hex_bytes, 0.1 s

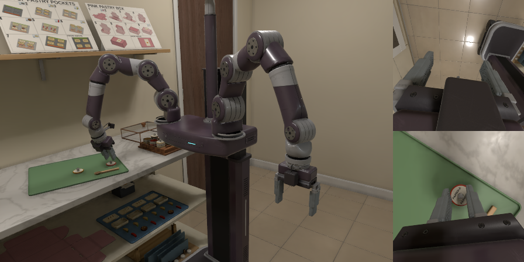R -455 492 1324, 14 90 41, 95 -1 -32, 30. L 271 445 736, 0 100 0, -71 0 71, 94. Base. Camera 542, -1 27 96, 100 4 0

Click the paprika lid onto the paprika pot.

7E07FF84B800800800AD2800800800800800800000800800800
